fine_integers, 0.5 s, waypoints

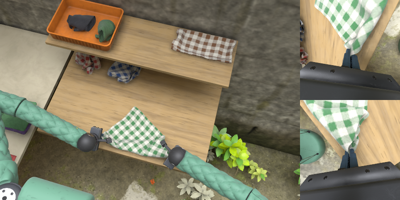R 537 -274 42, 26 16 -95, 92 -34 20, 3. L 552 105 32, 53 -4 -85, -85 0 -53, 2. Base. Camera -19 -317 1705, 45 12 -89, 28 -96 1
53748,-27377,4212,25075,17934,4886,286,55165,10468,3215,-19145,19286,-5816,194,0,0,0

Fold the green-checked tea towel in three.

53537,-27393,3969,25067,17959,4873,0,55024,10534,2893,-19127,19266,-5798,16,-4,2,2
